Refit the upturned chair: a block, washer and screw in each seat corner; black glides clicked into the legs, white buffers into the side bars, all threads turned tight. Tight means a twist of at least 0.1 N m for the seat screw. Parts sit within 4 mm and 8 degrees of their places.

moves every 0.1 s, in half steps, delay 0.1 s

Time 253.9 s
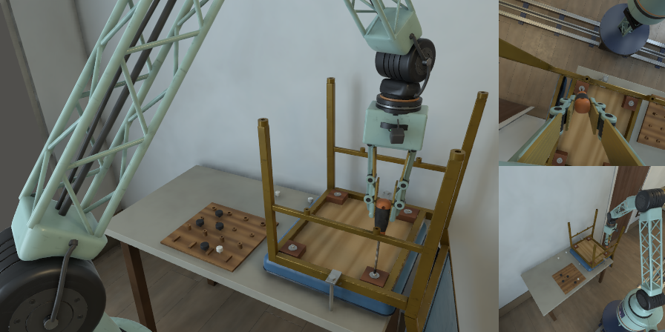C526 R568626454495600495409497540031e503458412

R499500499
R499494499500498500500
R499490499501486501500
R499492501501470501500
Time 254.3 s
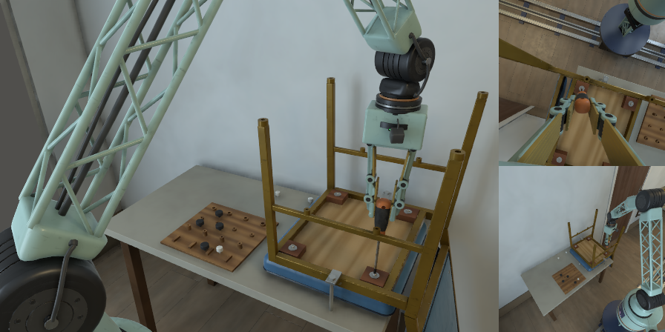C526 R568625454495600496408497538031e502457412

R499496501501456504500
R497498500501444504500
R497500500503434506500
R497500500503426506500
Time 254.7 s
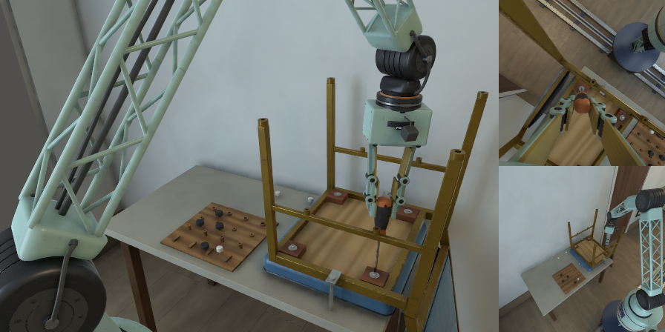C526 R567625454494600495400494502031e502457411

R497500500504422507500
R496498498504420507500
R497498497505420506500
R497500497504422504500
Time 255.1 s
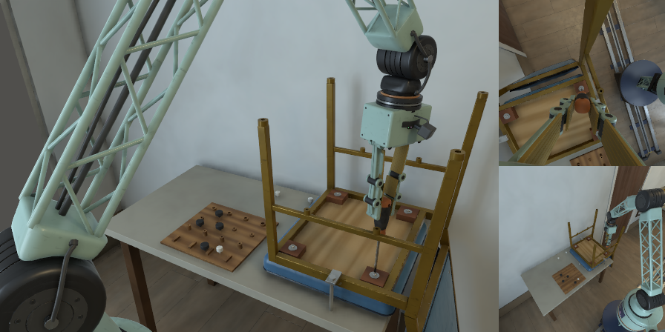C526 R566625454493600494417491445031e502458412

R497500497503420506500
R497500497503418506500
R499498496504418507500
R499498496504418507500
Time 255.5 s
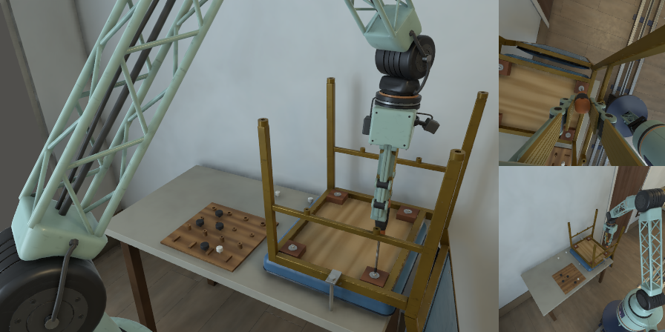C526 R566625453492599492465490407031e502458412

R500500497504416507500
R500500497503416506500
R502500496503418506500
R502498496503418506500
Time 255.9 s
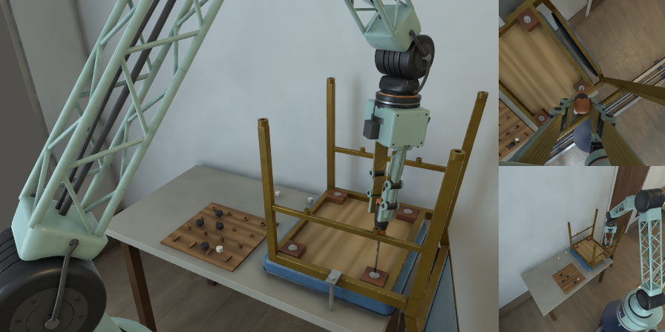C526 R566625452493599491528493404031e502458413

R503500497505416506500
R503500497505416506500
R504500496503418506500
R503498497503420506500
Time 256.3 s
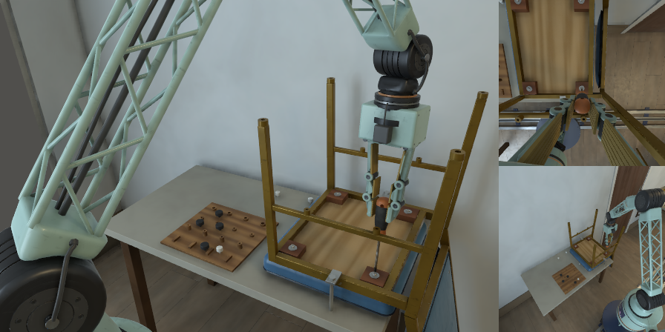C526 R566625451494599490580499440031e502457413

R504500499503422506500
R504500499504422504500
R503500500504422504500
R503498500505420506500
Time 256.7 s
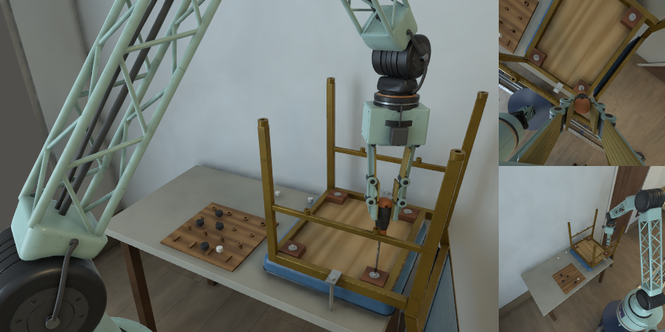C526 R567625451496599490600503497031e501457413

R504500502504420507500
R504500502503420506500
R503500503503422506500
R503500503504422504500
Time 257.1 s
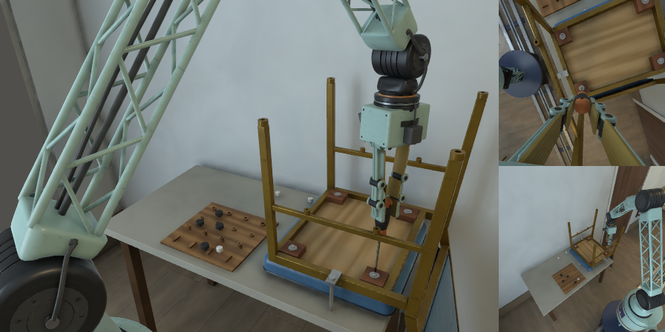C526 R568625451498600491583507555031e501457412

R503502503505422506500
R501502501504422507500
R501504501503432506500
R500508503503460503500
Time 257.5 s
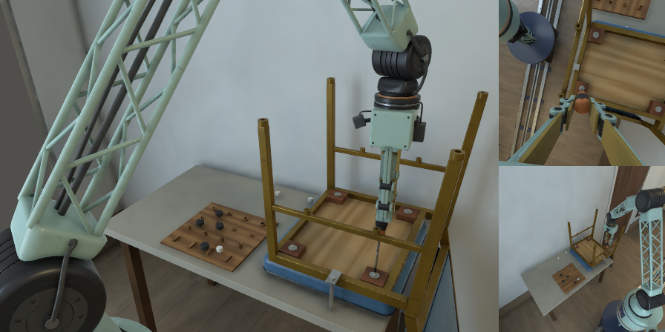C526 R568625452498600492538508592031e501457412

R500512500500492500500
R499508499499526499500
R499506499497552497500
R497506497497568494500
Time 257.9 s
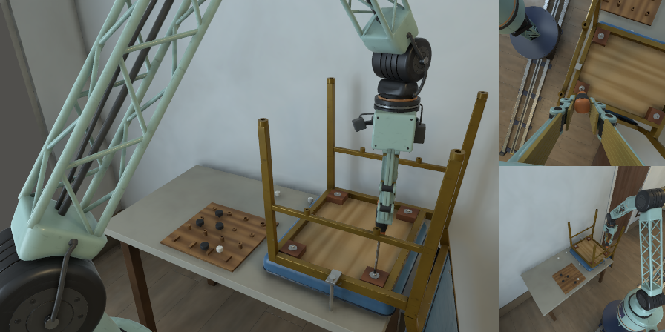C526 R568626452498600492541508591031e502457412

R497506497497576494500
R497506497497580494500
R499506499496580496500
R497506497497580494500
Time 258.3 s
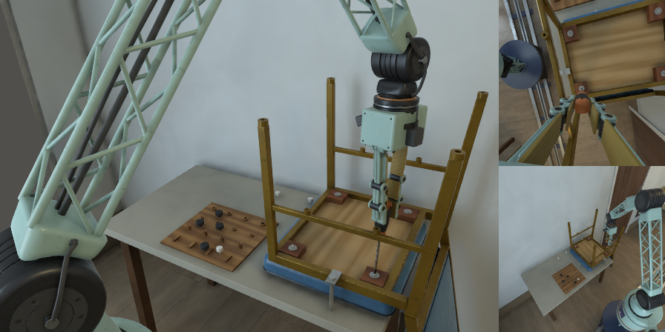C526 R568626451497600491583507555031e501457412

R496506498496580493500
R496506498496580493500
R497506500496582493500
R496506498497584494500
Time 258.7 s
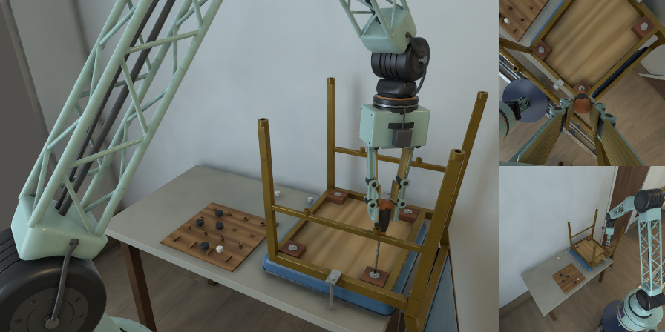C526 R567626451496599489600504498031e502458413

R496506498497584494500
R496506501496584493500
R496506501496584493500
R497506503496582493500
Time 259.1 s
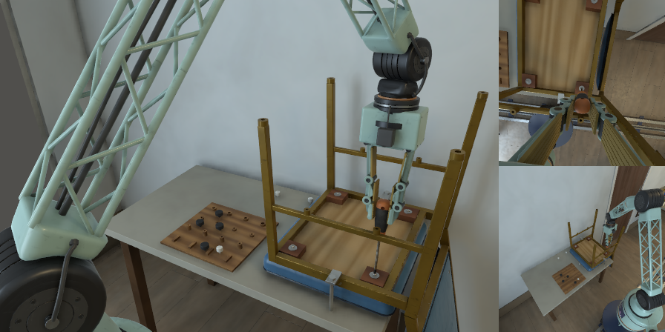C526 R566626451494599490579498439031e502458413

R497506503497582494500
R497506503497584494500
R498506504496584493500
R498506504495584494500
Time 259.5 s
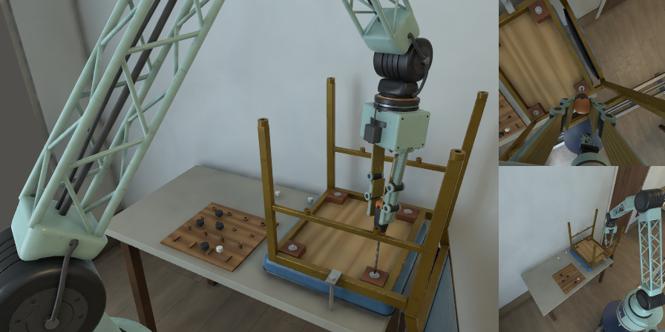C526 R566626452493599491529493404031e502458413

R500506503497584494500
R500506503497584494500
R501506504497582494500
R503506506495582494500
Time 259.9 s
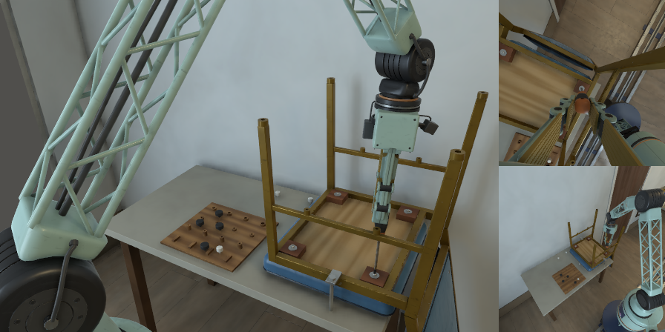C526 R566626453492599493467490406031e503458413

R503506503496584493500
R503506503497584494500
R503506503497584494500
R503506503496584493500
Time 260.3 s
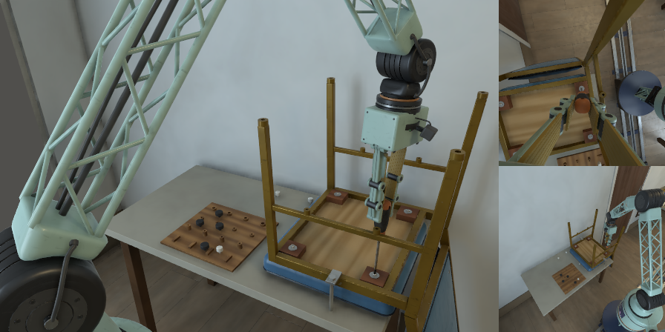C526 R566626454493600494418491444031e503458413

R504506502496582493500
R503506500497580494500
R504506499497580494500
R503506500497580494500
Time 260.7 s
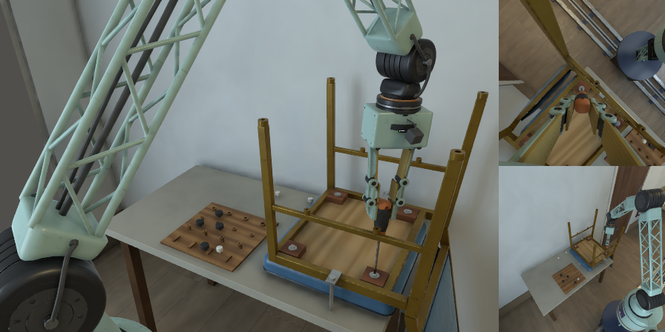C526 R567626454494600495400494502031e503458412

R503506500497570494500
R503506500499540496500
R500506500
hold
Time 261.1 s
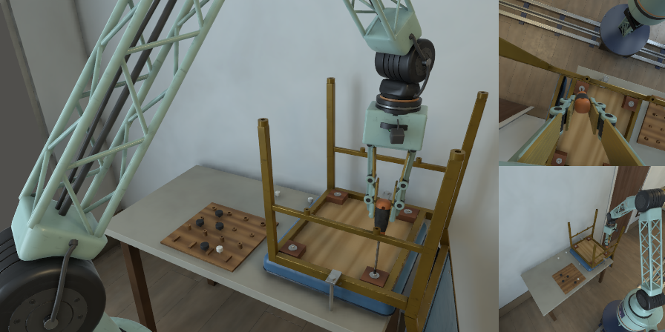C526 R568626454495600495409497540031e503458412

hold
R499500499
R499494499500498500500
R499490499501488501500
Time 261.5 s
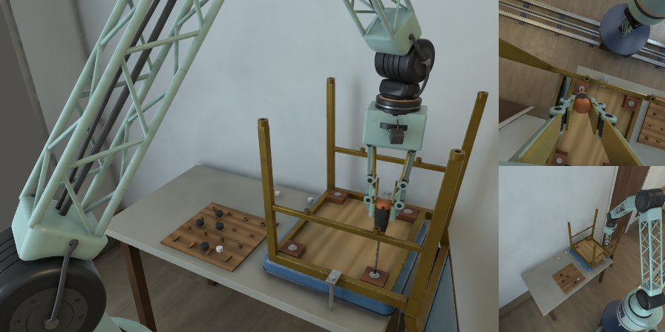C526 R568626454495600495408498540031e502458412

R500492500501474501500
R499496501501458504500
R497498500501444504500
R497500500503434506500
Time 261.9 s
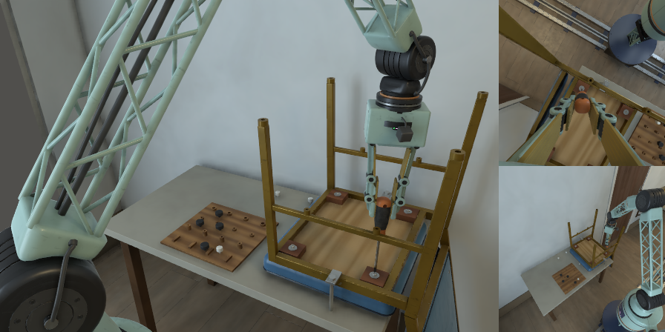C526 R567625454495600495401495516031e502457411

R497500500504426507500
R497500500504422507500
R496498498504422504500
R496498498504420504500
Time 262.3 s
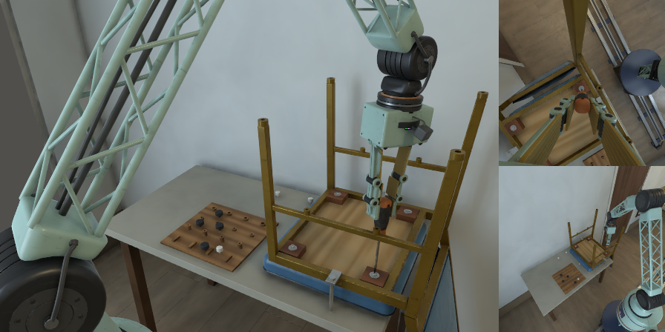C526 R566625454493600495409491460031e502458412

R497500497503420506500
R499500496504420507500
R499500496504418507500
R499498496504418507500
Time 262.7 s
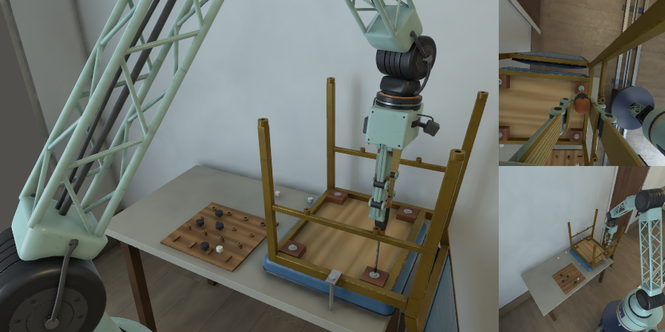C526 R566625453492599493449490414031e502458412

R499500499503418506500
R500500497503416506500
R500500497503416506500
R502498496503418506500
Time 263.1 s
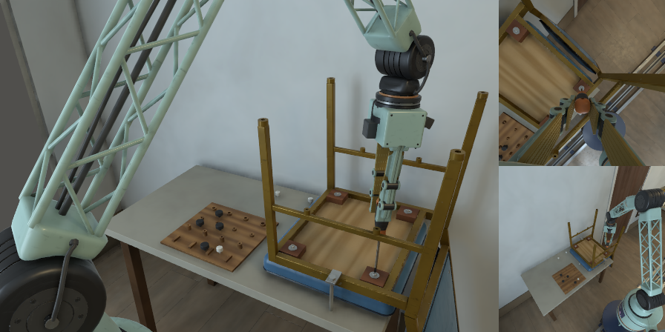C526 R566625452492599491511492401031e502458413

R502498496505418506500
R502500496504416507500
R502500496504418507500
R503500497503418506500
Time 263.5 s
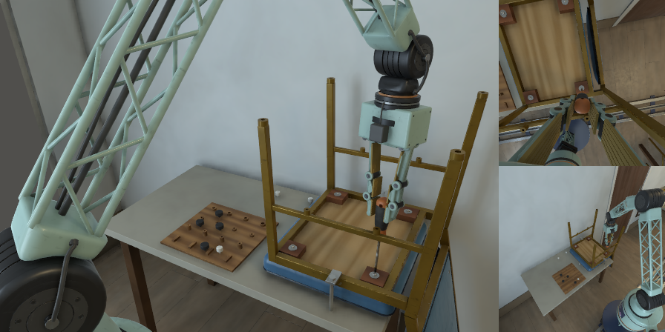C526 R566625451494599490569497427031e502458413

R504498499504420504500
R504500499504422504500
R504500499503422506500
R503500500503420506500
